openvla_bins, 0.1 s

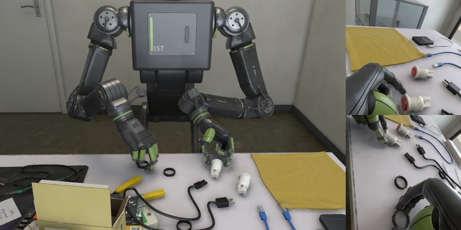R -83 138 857, -1 91 42, 78 27 -56, 26, tips 15 24 125, 24 64 125, 6 66 125, -10 43 56, -22 42 51. L 126 132 853, -16 88 -44, -98 -9 18, 22, tips 15 -21 124, 15 -72 126, 7 -45 63, -10 -43 56, -22 -42 51. Camera 499, 1 -91 -42

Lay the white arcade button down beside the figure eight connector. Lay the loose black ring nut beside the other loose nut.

128 127 128 128 128 128 30 128 128 128 128 128 128 128 128 128 128 128 128 128 128 128 128 128 128 128 128 128 75 128 127 128 128 128 128 128 128 129 128 129 128 128 128 129
